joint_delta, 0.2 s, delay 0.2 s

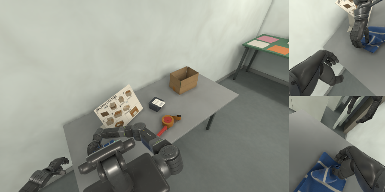R joints 65 0 -85 58 84 -53 -36, 471 131 831, 0 -9 -100, 5 100 -9, 23, tips 15 28 124, 21 65 125, 4 66 125, -13 66 122, -28 68 109. L joints 79 81 -99 118 56 -33 32, 431 322 934, 9 -4 -99, -93 35 -10, 45, tips 15 -17 124, 21 -77 125, 4 -77 125, -13 -78 122, -27 -79 109. Torso joints 348. Base. Camera -190 -26 1876, 67 -32 -67, -49 -87 -8

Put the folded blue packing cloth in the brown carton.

R444529563518547569406517t500492500i500509500m500508500r500509500l501509500 L500500500500500500500499t500500500i500500500m500500500r500500500l500500500 B500500500
